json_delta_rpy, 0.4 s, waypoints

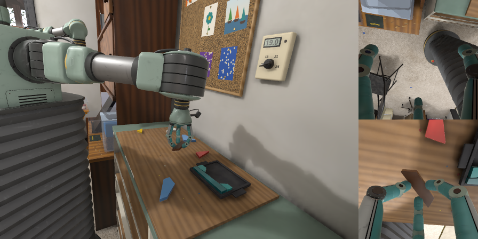R 332 -479 80, 0 0 -100, -88 -47 0, 30, tips 0 -23 147, 21 11 147, -19 11 147. L 417 175 296, 0 0 -100, 0 -100 0, 142, tips 0 82 147, 71 -41 147, -71 -41 147. Base. Camera -256 -720 374, 88 37 -29, 41 -91 8

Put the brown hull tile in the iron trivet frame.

{"right": {"position": {"x": -27.0, "y": -62.8, "z": 0.2}, "rotation": {"roll": -0.1, "pitch": -0.2, "yaw": -42.5}, "grip": 0.11, "thumb": {"thumb_x": 0.0, "thumb_y": 2.6, "thumb_z": -0.9}, "index": {"index_x": -7.0, "index_y": -3.5, "index_z": -2.9}, "middle": {"middle_x": 4.6, "middle_y": -0.4, "middle_z": -1.5}}, "left": {"position": {"x": -0.4, "y": 0.7, "z": 0.1}, "rotation": {"roll": -0.1, "pitch": -0.1, "yaw": 0.0}}, "base": {"forward": 0.1, "left": 0.1, "turn_left": 0.0}}
